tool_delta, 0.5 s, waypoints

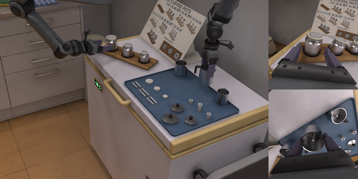R 369 830 1382, 0 100 0, 17 0 -99, 69. L -141 892 1737, 70 22 68, 70 0 -72, 80. Base. Camera 951, 2 57 82, 100 -3 0

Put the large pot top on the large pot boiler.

R415403464500500421488 L499500540500500501500 B500500500
